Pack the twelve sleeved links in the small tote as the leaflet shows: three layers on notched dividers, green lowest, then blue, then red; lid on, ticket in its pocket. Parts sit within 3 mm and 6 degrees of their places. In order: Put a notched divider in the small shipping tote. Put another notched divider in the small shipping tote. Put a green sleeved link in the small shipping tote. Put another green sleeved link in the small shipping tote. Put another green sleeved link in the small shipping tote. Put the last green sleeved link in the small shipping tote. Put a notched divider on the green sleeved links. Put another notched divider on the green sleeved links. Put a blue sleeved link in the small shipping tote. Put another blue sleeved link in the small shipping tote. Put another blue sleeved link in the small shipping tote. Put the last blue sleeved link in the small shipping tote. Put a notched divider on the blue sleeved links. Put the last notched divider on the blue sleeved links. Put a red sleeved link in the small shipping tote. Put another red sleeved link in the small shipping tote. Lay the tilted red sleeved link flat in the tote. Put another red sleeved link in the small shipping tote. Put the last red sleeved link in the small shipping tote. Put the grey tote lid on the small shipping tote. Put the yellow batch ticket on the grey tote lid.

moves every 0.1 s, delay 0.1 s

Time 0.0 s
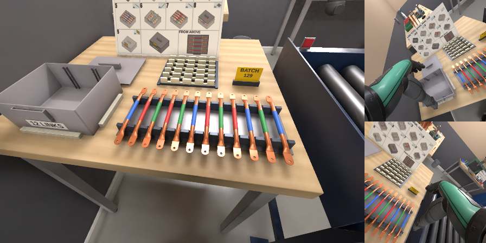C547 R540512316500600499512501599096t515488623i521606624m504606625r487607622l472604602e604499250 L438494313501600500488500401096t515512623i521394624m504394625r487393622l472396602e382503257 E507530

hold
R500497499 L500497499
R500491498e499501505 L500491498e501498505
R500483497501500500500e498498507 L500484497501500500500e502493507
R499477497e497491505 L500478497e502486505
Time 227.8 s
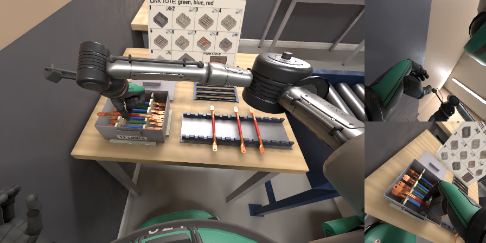C554 R459593324499598481506519598000t515537624i516557625m507544565r490540558l479538554e543548311 L432570261532438572589546500021t515471624i521436626m504435625r488435622l472433610e436570159 E490549

hold
hold
hold
R500504499501500499500
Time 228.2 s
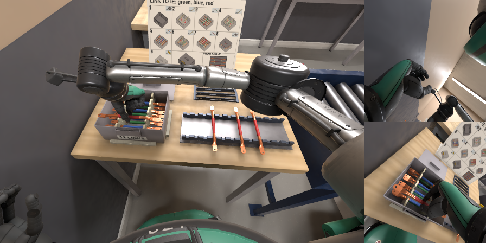C554 R458594324498598480507520598000t515537624i516557625m507544565r490540558l479538554e543548311 L432570261532438572589546500021t515471624i521436626m504435625r488435622l472433610e436570159 E490549

R501509499
R501513499500499499500
R501513500
R500512500
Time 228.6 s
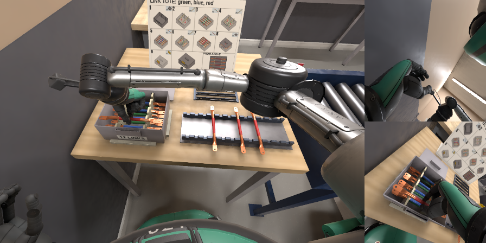C554 R459597324500598481507519598000t515537624i516557625m507544565r490540558l479538554e543550310 L432570261532438572589546500021t515471624i521436626m504435625r488435622l472433610e436570159 E490549

R500510500
R500508500
R500506500
hold
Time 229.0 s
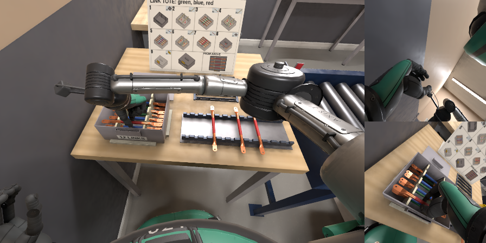C554 R458602324500598481506519598000t515537624i516557625m507544565r490540558l479538554e543552310 L432570261532438572589546500021t515471624i521436626m504435625r488435622l472433610e436570159 E490549

hold
hold
hold
Rt501505499i501495499
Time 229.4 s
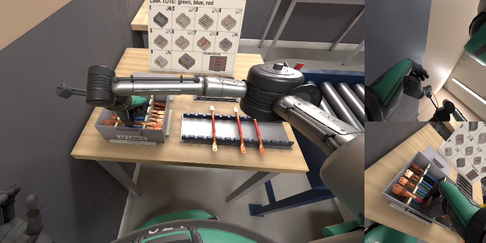C554 R458603324500598481506519598000t515538623i516556625m507544565r490540558l479538554e543552310 L432570261532438572589546500021t515471624i521436626m504435625r488435622l472433610e436570159 E490549

Rt500501500i500498500
Rt500499500i500501500
Rt500499500
Rt500498499i500502499
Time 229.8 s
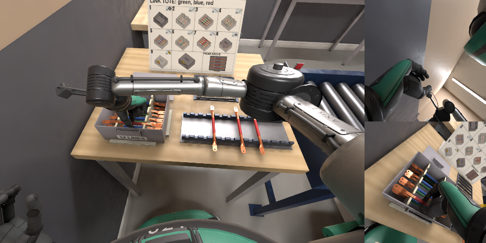C554 R458603324500598481506519598000t515536624i516557625m507544565r490540558l479538554e543552310 L432570261532438572589546500021t515471624i521436626m504435625r488435622l472433610e436570159 E490549

Rt500499500
R500499500
R500495500
R501489501
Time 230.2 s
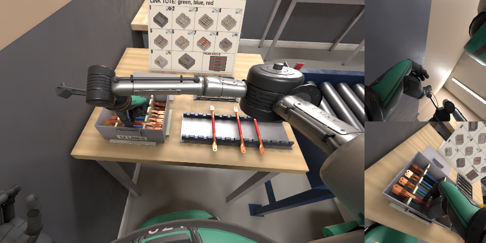C554 R458602324500598481506519598001t515535624i516559624m507544565r490540558l479538554e543552310 L432570261532438572589546500021t515471624i521436626m504435625r488435622l472433610e436570159 E490549

R506480502501497500500
R512475503502493501500m500500502r500500502l500500501
R520476503502488502500t500499500i500501501m500501503r500500503l500500503e530487506
R527482503503484503500t500498500m500501504r500499503
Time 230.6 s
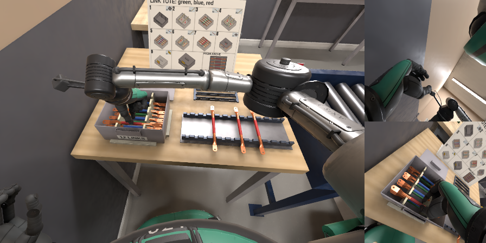C554 R462595325500598483500517598001t515535624i516559624m507544566r490540559l479538554e549548312 L432570261532438572589546500021t515471624i521436626m504435625r488435622l472433610e436570159 E490549

R531488503503481503500i500501501m500501504r500500502
R531493502503481504500m500500502r500500502l500500502
R531496502503481504500i499501500m500500502r500500502
R531498502503481504500m500500502r500500502
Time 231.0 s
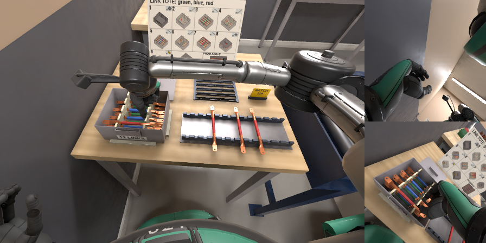C554 R473590326499599487475512596004t515533624i516560626m507545570r490540563l479538557e568546311 L432570261532438572589546500021t515471624i521436626m504435625r488435622l472433610e436570159 E490549

R531500502503481503500t500499501r500500502l500501501
R531501501503481503500r500500502
R531502501503481504500m499499501l500501501e547494479
R531503502504481504500r500501501
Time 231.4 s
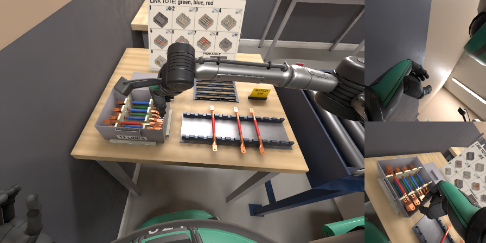C554 R486590327497600491449506586006t515532625i515561626m507545572r490540565l478539559e588545304 L432570261532438572589546500021t515471624i521436626m504435625r488435622l472433610e436570159 E490549

R532504502504481504500m500499501
R531504501503481503500m500499501
R531504501503481503500
R531504502503481504500m500500501
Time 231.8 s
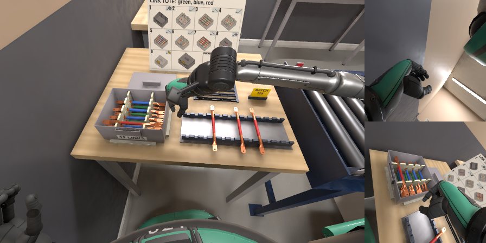C554 R498591328494600495428499570005t515532625i515561626m506544574r490540566l478539559e604543294 L432570261532438572589546500021t515471624i521436626m504435625r488435622l472433610e436569159 E490549

R531505501503481504500
R531506501504481504500
R531507502504480503500
R531508502504480503500
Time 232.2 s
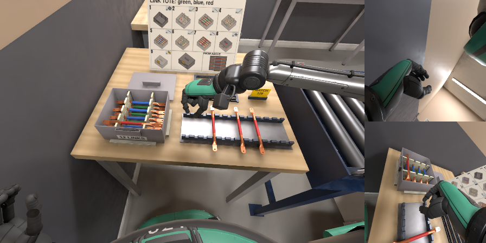C554 R510594329489599498413491549005t515532625i515561626m506544574r490541566l478539559e614540282 L432570261532438572589546500021t515471624i521436626m504435625r488435622l472433610e436569159 E490549

R530508502504481503500
R530510502504481504500
R528512502503482503500
R525513501503483503500
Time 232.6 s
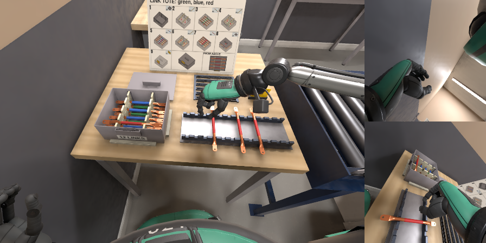C554 R521597330485599500405486527005t515532625i515561626m506544574r490541566l478539559e618539277 L432570261532438572589546500021t515471624i521436626m504435625r488435622l472433610e436569159 E490549

R519515501502486503500
R514516501502489502500
R507515501501493501500
R503511501
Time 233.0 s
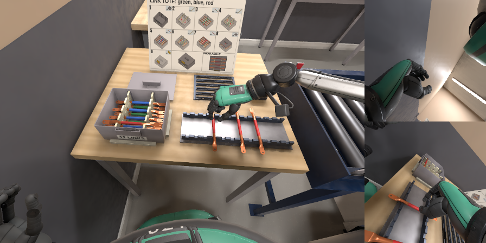C554 R529603331481598501402481506005t515532625i515561626m506544574r490541566l478539559e619540275 L432570261532438572589546500021t515471624i521436626m504435625r488435622l472433610e436569159 E490549

R500506500500499500500
hold
hold
R499504499
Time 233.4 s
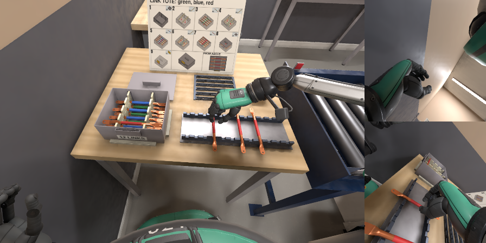C554 R530605331481598500402481504005t515532625i515561626m506544574r490541566l478539559e618541275 L432570261532438572589546500021t515471624i521436626m504435625r488435622l472433610e436569159 E490549

R498509499
R497514499
R497514500
R497511500
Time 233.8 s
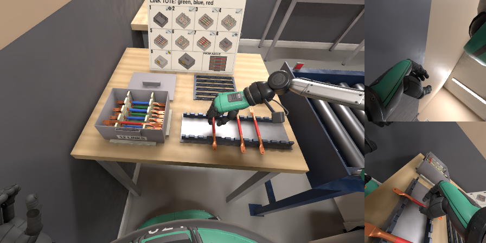C554 R529609330481598500402481504005t515532625i515561626m506544574r490541566l478539559e618542276 L432570261532438572589546500021t515471624i521436626m504435625r488435622l472433610e436569159 E490549

R499506500
R499503500
hold
hold
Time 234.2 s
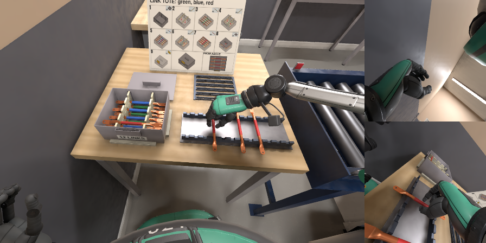C554 R528612331481598500402481504005t515532625i515561626m506544574r490541566l478539559e617543276 L432570261532438572589546500021t515471624i521436626m504435625r488435622l472433610e436569159 E490549

R500499500
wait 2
Rt500504500i500497500
Rt500507500i501495500
Ri501494500
Rt500502499i501494500
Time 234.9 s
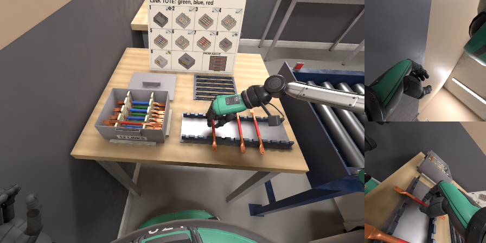C554 R528612331481598500402481504000t515536625i516558626m506544574r490541566l478539559e617543276 L432570261532438572589546500021t515471624i521436626m504435625r488435622l472433610e436569159 E490549

Rt500504498i500497499
Rt501509497i501493497m500500499r500500499l501500499
R500499500t501512497i501492497m500500497r500500497l501500497
R500494500t501511497
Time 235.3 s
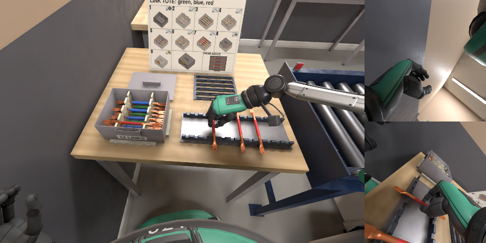C554 R528612331481598500402481504000t515536625i516557626m506544574r490541565l479539559e617543276 L432570261532438572589546500021t515471624i521436626m504435625r488435622l472433610e436569159 E490549

R500488500m500500497r500500497
R500490500t501509497m500500497r500500497l500500498
Ri502491497m500500497l500500498
R500499500t501508498m500500497r500500497l500501498
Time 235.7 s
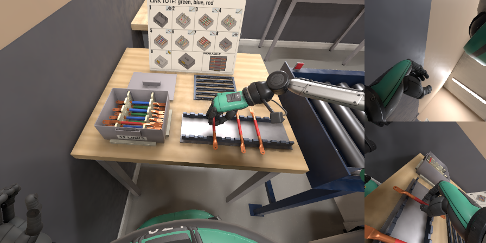C554 R528609331481598500402481504000t515538624i516558626m506544569r490540561l479539555e618542276 L432570261532438572589546500021t515471624i521436626m504435625r488435622l472433610e436569159 E490549

Rm500500497r500500497l501501498
hold
Rm500500498l501499500
Rl501499500
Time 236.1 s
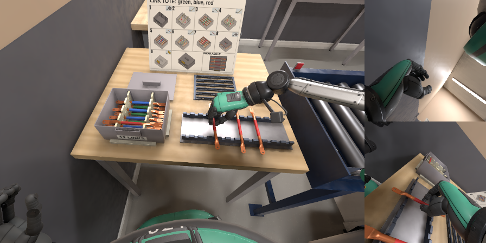C554 R528609331481598500402481504000t515537625i517557626m506544566r491540558l480539553e618542276 L432570261532438572589546500021t515471624i521436626m504435625r488435622l472433610e436569159 E490549

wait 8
R499495500
R498489500500501500500e501494500
R493481502501505500500e502492499
R487476504501510500500e501492500
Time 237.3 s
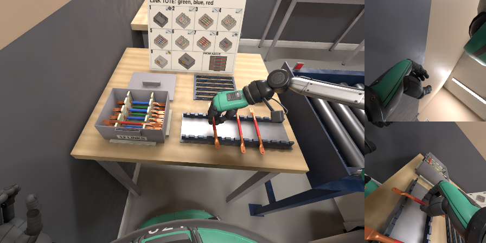C554 R528606331481598501402481505000t515537625i517557626m506544566r491540558l480539553e618541276 L432570261532438572589546500021t515471624i521436626m504435625r488435622l472433610e436569159 E490549

R480476506501514501500e500494502
R475479508501517501500
R472483508501519502500
R471486508502520502500
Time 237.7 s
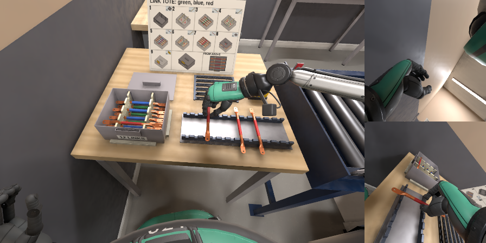C554 R519597334481598506405480525000t515537625i517557626m506544566r491540558l480539553e617539278 L432570261532438572589546500021t515471624i521436626m504435625r488435622l472433610e436570160 E490549

R472488508502520502500
R471490508501520502500
R471491509501520502500
R471492509502520502500
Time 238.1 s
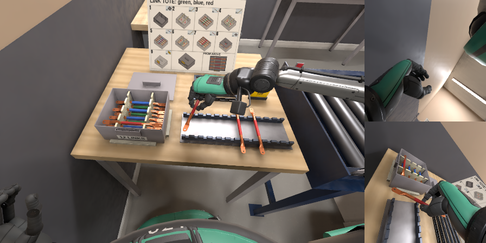C554 R509593336481597512414477546000t515537625i517557626m506544566r491540558l480539553e614540282 L432570261532438572589546500021t515471624i521436626m504435625r488435622l472433610e436570160 E490549

R472493509502520501500
R472494508502521501500
R471495509502521501500e469517526
R471495509502521502500e465516526
